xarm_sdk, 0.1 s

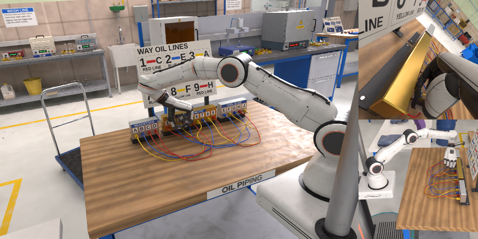R 693 173 47, -9 -5 -99, -9 -99 5, 0, tips 24 56 154, 26 75 158, 9 62 96, -14 57 87, -30 57 78. Base. Camera -291 678 590, 82 -41 -41, -47 -88 -6
arm.set_servo_cartesian([692.8, 173.4, 46.5, 176.9, 4.9, -5.4])
arm.set_gripper_position(0)
arm.move_thumb(24.0, 56.0, 154.2)
arm.move_index(26.3, 75.0, 157.5)
arm.move_middle(9.2, 62.0, 96.5)
arm.move_ring(-13.6, 56.9, 86.7)
arm.move_little(-29.6, 57.1, 77.8)
base.move(0.0, 0.0, 0.0)

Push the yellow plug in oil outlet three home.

arm.set_servo_cartesian([698.9, 172.2, 46.6, 176.9, 4.8, -5.3])
arm.move_thumb(25.6, 63.8, 150.3)
arm.move_index(28.1, 65.1, 151.6)
arm.move_middle(9.1, 61.9, 93.7)
arm.move_ring(-13.7, 57.8, 83.9)
arm.move_little(-29.7, 57.8, 75.9)
base.move(0.0, -0.1, 0.0)
